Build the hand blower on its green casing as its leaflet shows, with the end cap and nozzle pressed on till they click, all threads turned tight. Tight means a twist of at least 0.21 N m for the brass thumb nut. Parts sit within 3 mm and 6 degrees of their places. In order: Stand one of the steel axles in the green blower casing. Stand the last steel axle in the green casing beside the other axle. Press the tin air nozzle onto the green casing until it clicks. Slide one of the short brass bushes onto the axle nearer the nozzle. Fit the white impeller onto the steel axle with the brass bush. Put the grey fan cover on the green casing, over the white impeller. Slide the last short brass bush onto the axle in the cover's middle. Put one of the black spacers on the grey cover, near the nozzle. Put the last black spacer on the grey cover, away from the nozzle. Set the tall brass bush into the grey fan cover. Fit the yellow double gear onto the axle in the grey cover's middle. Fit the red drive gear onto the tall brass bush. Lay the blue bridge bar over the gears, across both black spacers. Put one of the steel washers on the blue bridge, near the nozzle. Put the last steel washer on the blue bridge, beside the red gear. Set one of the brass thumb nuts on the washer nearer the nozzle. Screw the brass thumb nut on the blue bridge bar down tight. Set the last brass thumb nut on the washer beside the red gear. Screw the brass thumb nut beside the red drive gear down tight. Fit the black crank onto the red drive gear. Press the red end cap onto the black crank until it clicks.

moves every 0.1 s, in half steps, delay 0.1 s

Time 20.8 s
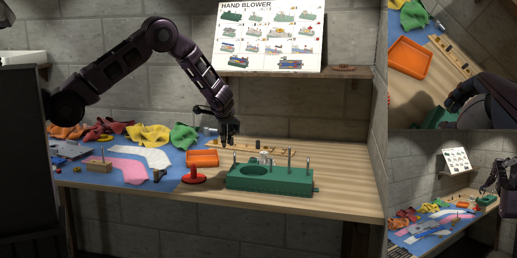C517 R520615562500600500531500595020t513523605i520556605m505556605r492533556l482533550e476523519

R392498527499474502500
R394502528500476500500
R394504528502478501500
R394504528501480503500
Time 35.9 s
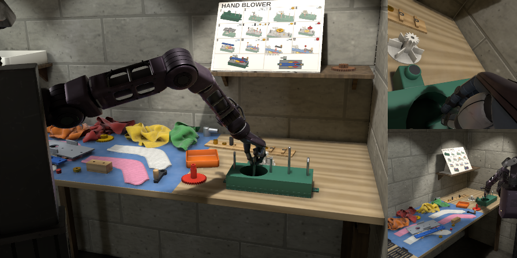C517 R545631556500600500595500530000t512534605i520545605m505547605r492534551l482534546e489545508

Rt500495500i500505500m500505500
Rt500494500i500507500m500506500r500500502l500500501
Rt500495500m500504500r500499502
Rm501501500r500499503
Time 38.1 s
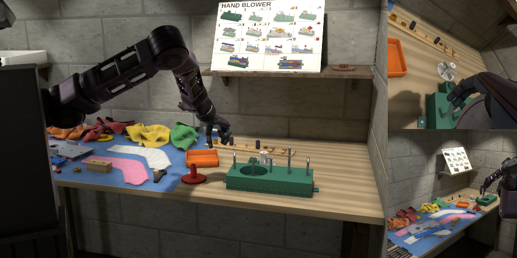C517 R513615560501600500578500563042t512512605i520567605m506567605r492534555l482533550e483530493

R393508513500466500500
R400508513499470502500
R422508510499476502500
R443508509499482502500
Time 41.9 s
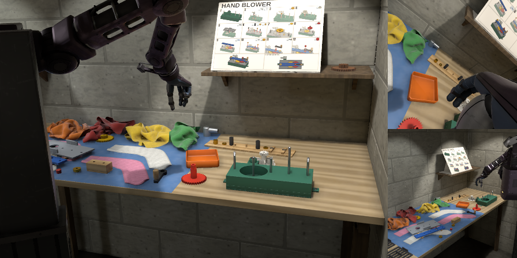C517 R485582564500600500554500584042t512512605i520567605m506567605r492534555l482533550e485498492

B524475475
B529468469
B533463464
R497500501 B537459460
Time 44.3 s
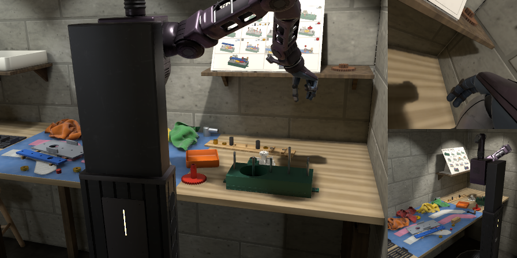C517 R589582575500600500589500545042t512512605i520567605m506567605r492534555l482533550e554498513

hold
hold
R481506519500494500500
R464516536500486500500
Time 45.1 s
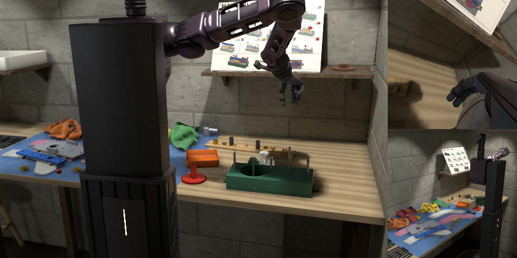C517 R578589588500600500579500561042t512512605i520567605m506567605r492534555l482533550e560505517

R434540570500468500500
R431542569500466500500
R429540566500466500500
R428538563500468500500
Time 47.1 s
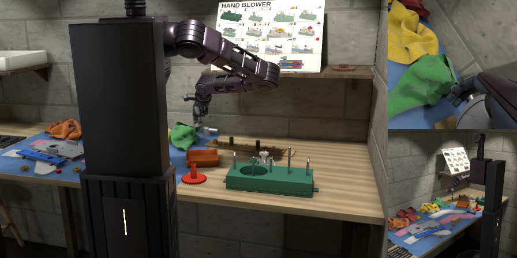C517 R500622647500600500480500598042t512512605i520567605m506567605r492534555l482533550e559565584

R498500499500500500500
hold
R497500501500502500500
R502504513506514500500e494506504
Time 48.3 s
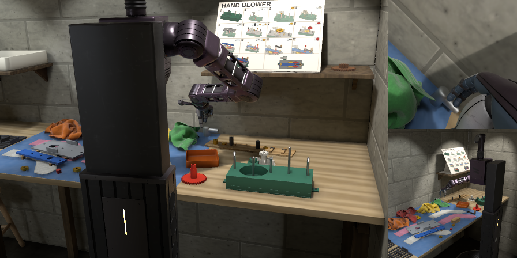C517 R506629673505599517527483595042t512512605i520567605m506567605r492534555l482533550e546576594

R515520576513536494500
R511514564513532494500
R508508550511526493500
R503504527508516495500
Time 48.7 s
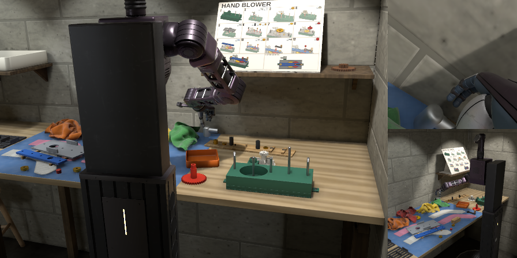C517 R510633688513596523548474584042t512512605i520567605m506567605r492534555l482533550e532580603

hold
R500498500
hold
R498500499498498499500
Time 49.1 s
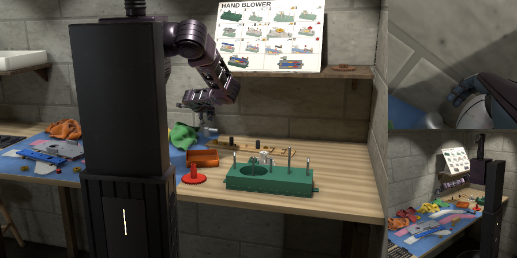C517 R510634691516596525552471580042t512512605i520567605m506567605r492534555l482533550e527580605

R496506499492490504500
R496514501487482506500
R497524501487482508500
R497530503489486507500
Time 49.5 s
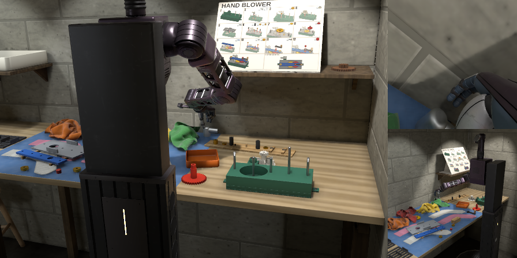C517 R510636691511597520545478586042t512512605i520567605m506567605r492534555l482533550e528580606

R499532504492492504500
R499530504497496501500
R499522502
R500516500
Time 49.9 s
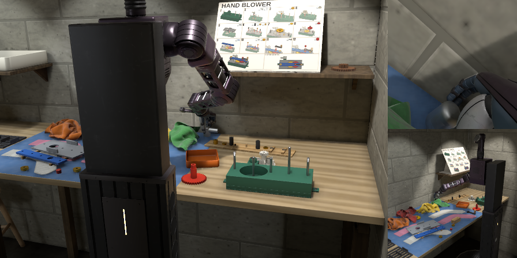C517 R510643692507598516541483590042t512512605i520567605m506567605r492534555l482533550e526580607

R498508499
hold
R498498499
Rt500506500i500495500m500495500
hold
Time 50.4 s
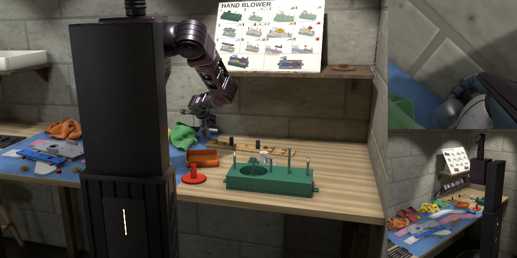C517 R510645692507598516541483590042t512512605i520567605m506567605r492534555l482533550e525581607

Rt500506500i500495500m500495500
Rt500505500i500496500m500495500
Rt500504500i500496500m500495500
Rt500499500i500498501m500499500
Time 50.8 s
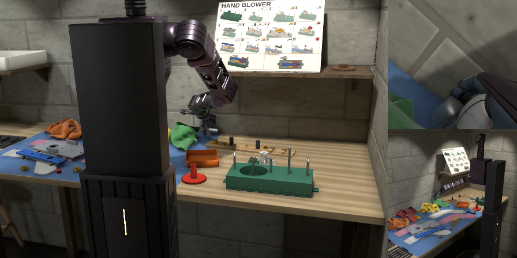C517 R510645692507598516541483590030t512518605i520561605m506561606r492534555l482533550e525581607

Rt501513497i499495499m499494498r500500499
Rt503526491i498489497m499488495r500500498l501500498
Rt504536485i498484495m499483493
Rt504533486i498484495r500500497
Rt503533486i498482495m500482493l500500498
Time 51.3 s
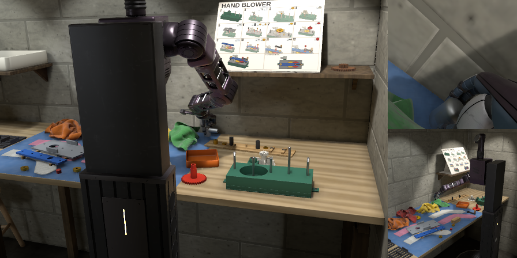C517 R510645692507598516541483590026t513521604i520560605m505559605r492534554l482533548e525581607

Rr500500498
Rr500500498l500500498
hold
Rm500483493r500500498l501501498
hold
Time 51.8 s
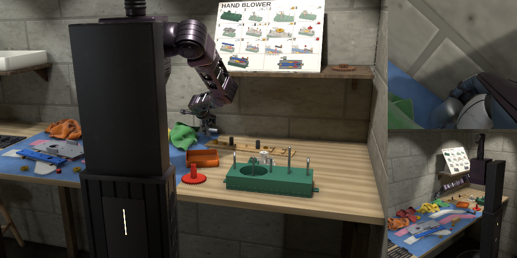C517 R510645692507598516541483590025t513521604i520559605m505559605r492533550l482533546e525581607

hold
Rr499501498l500500499
hold
R497500497
R498500495r500501499l500501499
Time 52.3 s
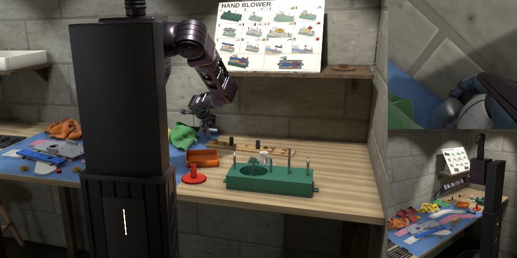C517 R510645692507598516541483590025t513521604i520559605m505559605r492534548l482534544e525581607

hold
hold
hold
R499486497
R501474496e522488499
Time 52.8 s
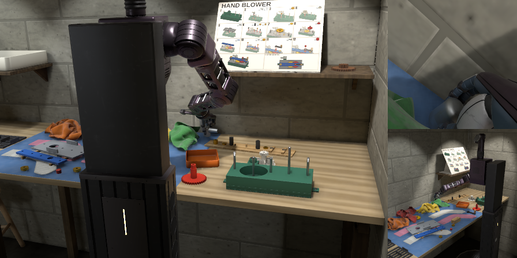C517 R510645691507598516541483590025t513521604i520559605m505559605r492535547l482535543e525581606

R502470494e523486500
R500472494
R499482496
hold
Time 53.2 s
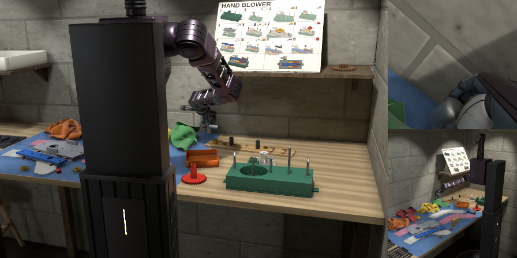C517 R511639690508598516541482590025t512521604i520559605m505559605r492535547l482535543e529579606

hold
R503486492500496500500
R507474479500492500500
R521470454499484502500
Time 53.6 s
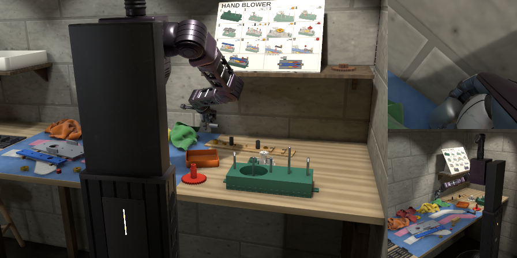C517 R511638690507598516540483590025t512521604i520559605m505559605r492535547l482535543e531578605

R529474430497474501500
R534474412497466501500
R532476405497464501500e590460422
R527476408498462499500e581452423
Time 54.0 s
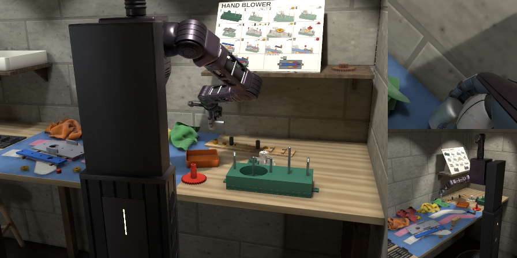C517 R517632676504599516523484596025t512521604i520559605m505559605r492535547l482535543e548574593

R522478408497462501500e569450425
R520478409499462502500e561446426
R518480415499462502500
R515480418497462501500
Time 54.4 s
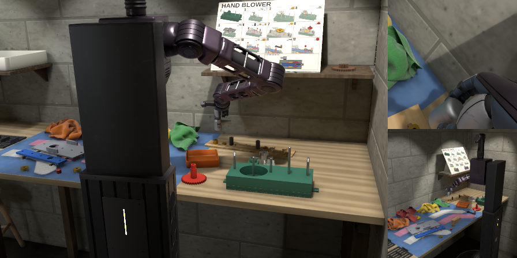C517 R523627656499599516496484599025t512521604i520559605m506559605r492535547l482535543e563564577

R513480417497462501500
R513480422498462499500
R512482426498462499500
R509484433497464501500
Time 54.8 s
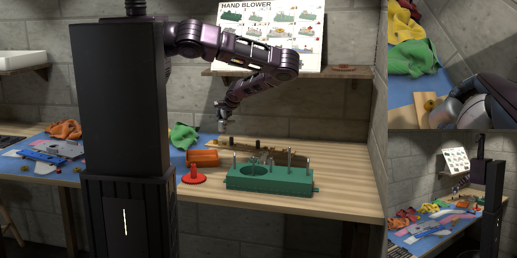C517 R526622639496599514468485594025t512521604i520559605m506559605r492535547l482535543e571551563

R507486439497466501500
R505488451499472502500
R503492463500478500500
R503494469498480499500
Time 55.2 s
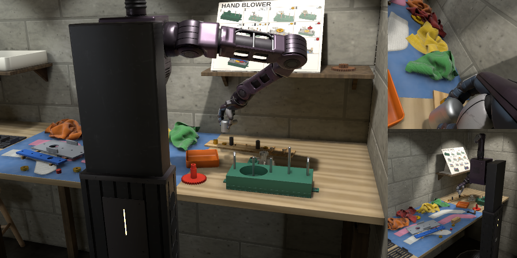C517 R528619626492599512447485583025t512521604i520559605m506559605r492535547l482535543e574541556

R501494473498484499500
R502494475500486500500
R501494473500484500500
R501492468498478499500
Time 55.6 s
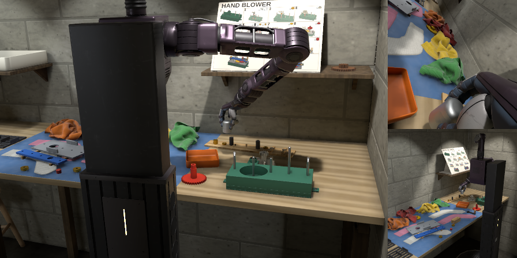C517 R529618619491599511437486576025t512521604i520559605m506559605r492535547l482535543e574537553

R501492462498474499500
R503490456500468500500
R506490453500464500500
R509490452500462500500
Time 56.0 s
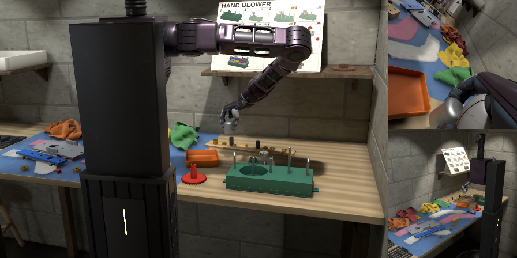C517 R530616611489599508424487563025t512521604i520559605m506559605r492535547l482535543e574535547

R508492454500462500500
R509496457498462499500
R510498461498462499500
R512500466498462499500
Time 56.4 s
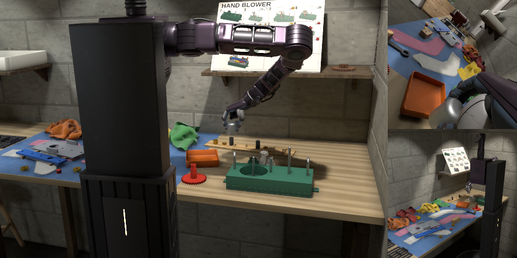C517 R533615601487599505409487539025t512521604i520559605m506559605r492535547l482535543e573534542

R512502468498462499500i498482494m499484494r500501500
R513504471498464499500
R514504473499464497500
R513506475501462498500
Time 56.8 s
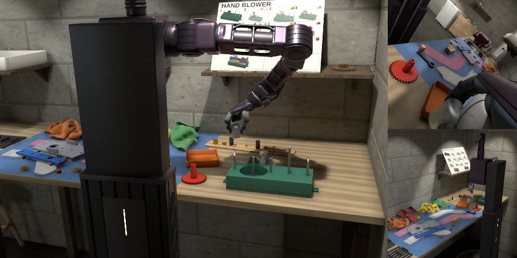C517 R535615593487599501402487512025t512521604i521559605m505559605r492535547l482535543e573534542

R512508479500462500500
R513510481498462499500
R514512484499464497500
R514512484499462497500
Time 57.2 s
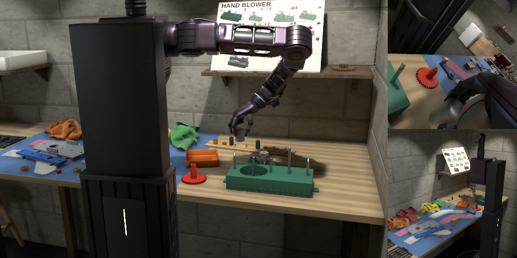C517 R538616588487599498402487487025t512521604i521559605m505559605r492536547l482535543e574535546

R514512486498462499500
R512512490500464500500
R510514489501462498500
R510514489501462498500e502502530
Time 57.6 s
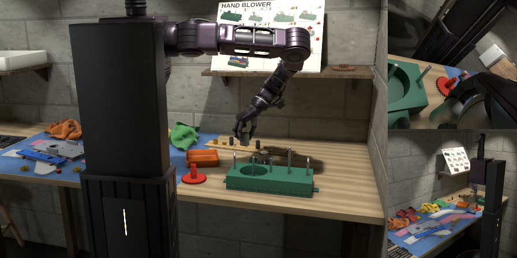C517 R542620585489599494411488457025t512521604i521559605m505559605r492536547l482535543e574537551

R510514489498464499500
R510512491498464499500
R508512490500462500500
R507512492501462498500
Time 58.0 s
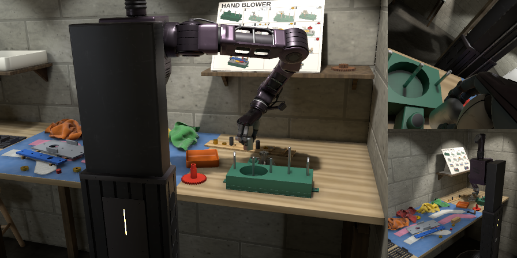C517 R545623582492599491426488433025t512521604i521559605m505559605r492536547l482535543e574538557

R505514491501464498500
R503514491500464500500t505534485
R504512489500462500500
R503510491501462498500e498500525
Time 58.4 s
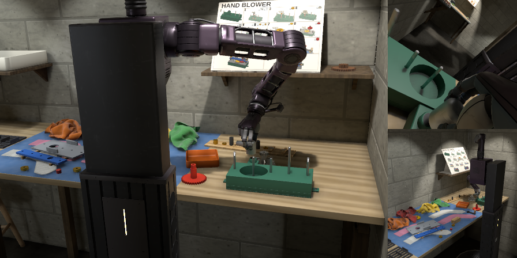C517 R547626580495599489448488415025t512521604i521559605m505559605r492536547l482535543e574539562

R501508492501468498500i496482493e497502520
R499504496500480500500e498500510
hold
hold
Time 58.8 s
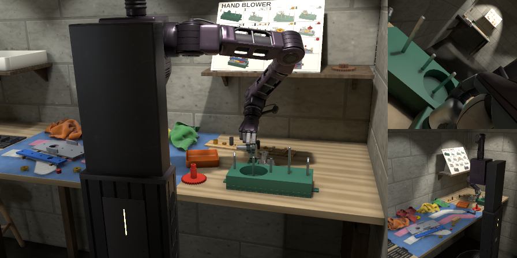C517 R548628578497599489469489406025t512521604i519559605m505559605r492536547l482535543e573540566

R497500501501516498500
R499500502501528496500
R502500501503532497500
R500498500503530499500
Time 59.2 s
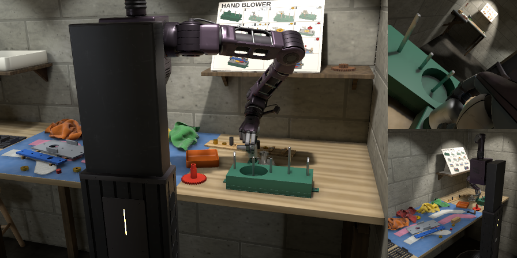C517 R548628578498599489459489409025t512521604i519559605m504559605r492536547l482535543e573540564

R498498499500518500500
R498500499500506500500
hold
hold
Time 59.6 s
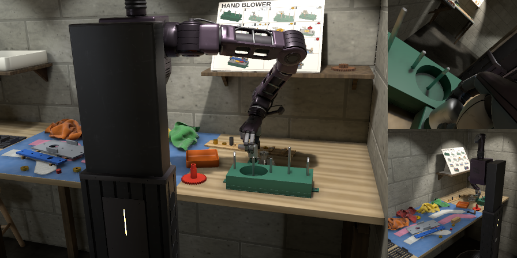C517 R548628578497600491447491416025t513521604i519559605m504559605r492536547l482535543e574539561

R501502503
R503506503501498498500
R499508502
R494508500
